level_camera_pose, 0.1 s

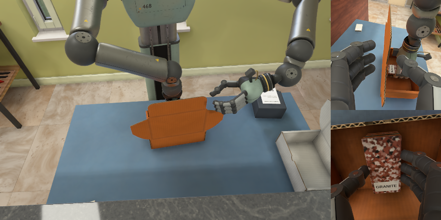R -4 807 594, 2 100 2, 99 -2 13, 49, tips 0 -36 144, 23 31 146, 0 31 146, -23 31 146. L 144 574 517, -94 31 -12, -15 -7 99, 34, tips 0 27 145, 23 -25 147, 0 -25 146, -23 -25 147. Base. Camera 858, -4 77 64, 100 6 0
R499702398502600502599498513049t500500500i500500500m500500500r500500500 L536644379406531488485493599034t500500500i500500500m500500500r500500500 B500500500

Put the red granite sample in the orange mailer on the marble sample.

R499702398502600502599498513034t500520495i500490498m500489498r500489498 L536643379406531488485493599034
